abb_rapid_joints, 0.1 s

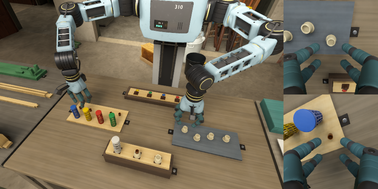R joints 84 61 -98 90 -93 77 -38, 501 -340 49, 0 0 -100, -39 -92 0, 34, tips 19 -25 131, 19 25 131, -19 25 131, -19 -25 131. L joints 89 36 -102 91 -91 77 -35, 503 149 56, 0 0 -100, 0 -100 0, 40, tips 19 28 131, 19 -28 131, -19 -28 131, -19 28 131. Torso joints 670. Base. Camera 946 75 598, -70 -19 -69, -25 97 -1
T_ROB_R: MoveAbsJ [84.4,61.0,-97.8,90.3,-92.9,77.0,-37.5], vmax, fine, tool0;
T_ROB_R: g_MoveTo 34.2;
T_ROB_R: Set_thumb [18.6,-24.9,131.3];
T_ROB_R: Set_index [18.6,25.4,131.4];
T_ROB_R: Set_middle [-18.6,25.4,131.4];
T_ROB_R: Set_ring [-18.6,-25.4,131.4];
T_ROB_L: MoveAbsJ [88.9,36.2,-102.5,90.9,-91.2,76.8,-35.0], vmax, fine, tool0;
T_ROB_L: g_MoveTo 39.9;
T_ROB_L: Set_thumb [18.6,28.0,130.9];
T_ROB_L: Set_index [18.6,-28.1,131.0];
T_ROB_L: Set_middle [-18.6,-28.1,131.0];
T_ROB_L: Set_ring [-18.6,28.2,130.9];
Set_torso [669.6];
Set_base [0.0,0.0,0.0];

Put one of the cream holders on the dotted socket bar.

T_ROB_R: Set_index [18.6,25.9,131.5];
T_ROB_R: Set_middle [-18.6,25.9,131.5];
T_ROB_R: Set_ring [-18.6,-25.9,131.5];
T_ROB_L: MoveAbsJ [88.6,36.1,-102.6,90.8,-91.4,76.5,-35.0], vmax, fine, tool0;
T_ROB_L: g_MoveTo 36.0;
T_ROB_L: Set_thumb [18.6,22.1,130.8];
T_ROB_L: Set_index [18.6,-22.0,131.0];
T_ROB_L: Set_middle [-18.6,-22.0,131.0];
T_ROB_L: Set_ring [-18.6,22.1,131.0];
Set_base [-0.2,-0.2,0.0];
